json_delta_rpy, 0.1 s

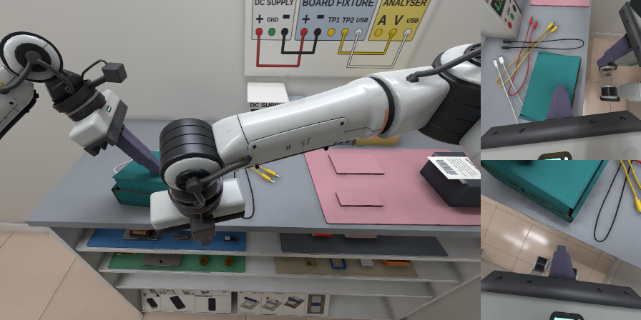R 379 49 876, 18 5 -98, 20 -98 -2, 0. L 514 157 950, 7 -42 -91, -99 -17 0, 0. Base. Camera 154 -6 1278, 75 -5 -66, -7 -100 0

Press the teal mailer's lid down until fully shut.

{"right": {"position": {"x": 3.6, "y": 9.7, "z": 9.2}, "rotation": {"roll": 1.0, "pitch": -3.7, "yaw": 0.7}}, "left": {"position": {"x": 3.6, "y": -1.4, "z": 6.6}, "rotation": {"roll": -0.7, "pitch": 0.3, "yaw": 0.6}, "grip": 0.16}}
